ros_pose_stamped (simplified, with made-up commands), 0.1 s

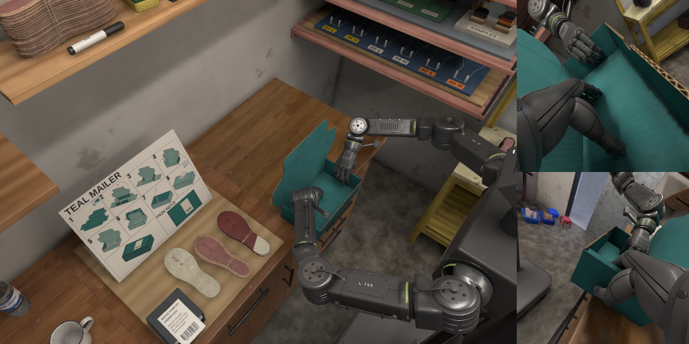R 505 -171 941, -25 16 -95, -8 98 19, 5, tips 13 31 102, 16 49 103, 4 49 103, -10 52 101, -24 53 92. L 538 -7 923, 2 -4 -100, -19 98 -4, 81, tips 13 12 102, 18 -89 104, 4 -90 105, -11 -90 102, -23 -88 86. Base. Camera 221 696 2082, 39 -47 -79, -76 -65 1
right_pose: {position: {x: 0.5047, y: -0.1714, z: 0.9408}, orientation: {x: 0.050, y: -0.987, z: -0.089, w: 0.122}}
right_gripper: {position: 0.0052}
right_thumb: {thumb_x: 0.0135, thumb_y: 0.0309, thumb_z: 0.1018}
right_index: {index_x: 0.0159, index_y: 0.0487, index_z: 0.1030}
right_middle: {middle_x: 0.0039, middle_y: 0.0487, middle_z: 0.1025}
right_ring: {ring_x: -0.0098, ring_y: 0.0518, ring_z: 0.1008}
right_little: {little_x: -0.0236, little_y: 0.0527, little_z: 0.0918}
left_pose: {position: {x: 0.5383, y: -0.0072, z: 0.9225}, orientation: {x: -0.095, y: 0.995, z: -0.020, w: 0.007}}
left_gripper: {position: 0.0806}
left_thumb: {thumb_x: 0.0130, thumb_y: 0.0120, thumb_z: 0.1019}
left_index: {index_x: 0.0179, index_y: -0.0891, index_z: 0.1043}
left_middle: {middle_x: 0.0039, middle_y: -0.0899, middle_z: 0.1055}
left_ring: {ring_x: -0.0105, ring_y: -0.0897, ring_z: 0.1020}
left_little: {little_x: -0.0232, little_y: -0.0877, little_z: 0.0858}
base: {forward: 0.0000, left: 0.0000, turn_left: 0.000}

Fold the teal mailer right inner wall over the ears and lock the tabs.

right_pose: {position: {x: 0.5065, y: -0.1704, z: 0.9423}, orientation: {x: 0.060, y: -0.981, z: -0.138, w: 0.122}}
right_gripper: {position: 0.0000}
right_thumb: {thumb_x: 0.0155, thumb_y: 0.0559, thumb_z: 0.0908}
right_index: {index_x: 0.0169, index_y: 0.0357, index_z: 0.0980}
right_middle: {middle_x: 0.0039, middle_y: 0.0437, middle_z: 0.1015}
right_ring: {ring_x: -0.0099, ring_y: 0.0498, ring_z: 0.1008}
right_little: {little_x: -0.0236, little_y: 0.0497, little_z: 0.0918}
left_pose: {position: {x: 0.5368, y: -0.0066, z: 0.9071}, orientation: {x: -0.094, y: 0.995, z: -0.021, w: 0.003}}
left_gripper: {position: 0.0736}
left_thumb: {thumb_x: 0.0135, thumb_y: 0.0060, thumb_z: 0.1036}
left_index: {index_x: 0.0179, index_y: -0.0890, index_z: 0.1045}
left_middle: {middle_x: 0.0029, middle_y: -0.0901, middle_z: 0.1055}
left_ring: {ring_x: -0.0105, ring_y: -0.0898, ring_z: 0.1019}
left_little: {little_x: -0.0231, little_y: -0.0879, little_z: 0.0859}
